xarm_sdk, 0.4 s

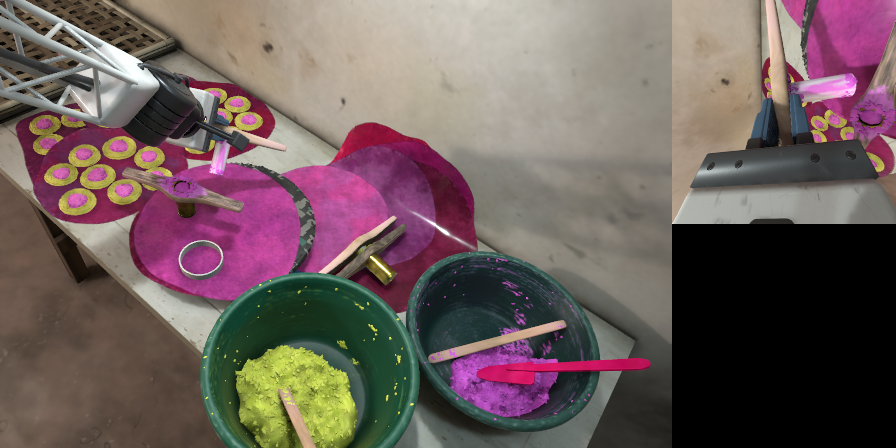R 874 140 227, 68 13 -72, -66 -32 -68, 18. Camera 415 -435 857, 54 34 -77, 63 -77 10
arm.set_servo_cartesian([874.1, 139.9, 227.3, -136.8, -7.3, -71.1])
arm.set_gripper_position(160)

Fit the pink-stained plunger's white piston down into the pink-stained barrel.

arm.set_servo_cartesian([863.5, 142.2, 229.4, -133.3, -5.0, -70.5])
arm.set_gripper_position(112)
